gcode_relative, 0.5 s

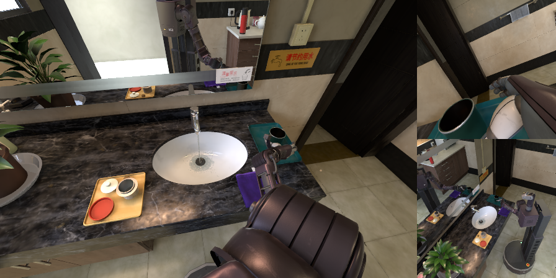R 239 -633 96, 54 -73 -42, -80 -60 0, 81, tips 13 -18 99, 18 97 99, 3 98 101, -11 98 97, -24 95 80. Base. Head -44 46. Camera 107 -60 638, 49 -48 -72, -70 -71 0

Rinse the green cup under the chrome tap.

G91 G1 X2.0 Y-2.7 Z-2.8
